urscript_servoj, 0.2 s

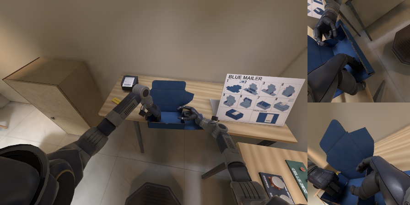R joints 38 29 -49 50 119 -59 -30, 559 -77 69, -10 98 -18, 99 12 10, 45, tips 18 18 124, 23 77 125, 8 79 125, -10 41 64, -21 40 58. L joints 20 44 -51 70 49 -88 -55, 506 98 35, -3 30 -95, -11 95 30, 34, tips 15 -23 125, 23 -72 125, 7 -72 125, -10 -41 67, -21 -39 60. Torso joints 627. Base. Camera 109 13 665, 65 11 -75, 16 -99 0
servoj([0.6556, 0.5075, -0.8612, 0.8732, 2.0777, -1.0236, -0.5255]) # right
rq_move(136) # right
set_thumb([0.018, 0.018, 0.124]) # right
set_index([0.023, 0.077, 0.125]) # right
set_middle([0.008, 0.079, 0.125]) # right
set_ring([-0.010, 0.041, 0.064]) # right
set_little([-0.021, 0.040, 0.058]) # right
servoj([0.3495, 0.7626, -0.8936, 1.2285, 0.8521, -1.5391, -0.9521]) # left
rq_move(166) # left
set_thumb([0.015, -0.023, 0.125]) # left
set_index([0.023, -0.072, 0.125]) # left
set_middle([0.007, -0.072, 0.125]) # left
set_ring([-0.010, -0.041, 0.067]) # left
set_little([-0.021, -0.039, 0.060]) # left
set_torso([0.627])
set_base([0.000, 0.000, 0.0000])

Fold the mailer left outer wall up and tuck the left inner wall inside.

servoj([0.6439, 0.5092, -0.8585, 0.8498, 2.0854, -1.0261, -0.5276]) # right
rq_move(133) # right
set_thumb([0.015, 0.017, 0.124]) # right
set_middle([0.006, 0.078, 0.126]) # right
servoj([0.2952, 0.7989, -0.9195, 1.1847, 0.8101, -1.5604, -0.9029]) # left
rq_move(173) # left
set_thumb([0.015, -0.024, 0.125]) # left
set_index([0.024, -0.070, 0.125]) # left
set_middle([0.006, -0.071, 0.125]) # left
